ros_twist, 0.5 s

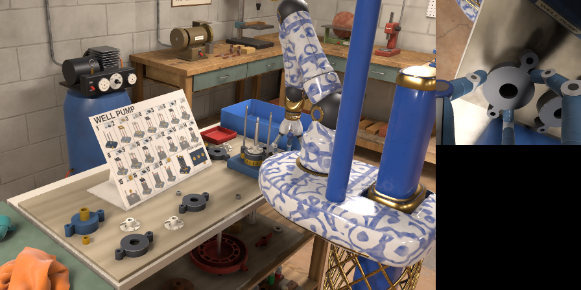R 320 -235 42, 0 0 -100, 100 0 0, 68, tips 0 -41 146, 36 21 146, -37 21 146. Base. Camera -470 1117 737, 59 -70 -40, -75 -66 4

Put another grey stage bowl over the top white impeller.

twist: {linear: {x: 0.014, y: 0.047, z: 0.173}, angular: {x: 0.01, y: 0.00, z: -0.68}}
gripper: {position: 0.053}
thumb: {thumb_x: 0.000, thumb_y: 0.000, thumb_z: 0.000}
index: {index_x: 0.000, index_y: 0.000, index_z: 0.000}
middle: {middle_x: 0.000, middle_y: 0.000, middle_z: 0.000}
cmd_vel: {linear: {x: 0.000, y: 0.000}, angular: {z: 0.000}}
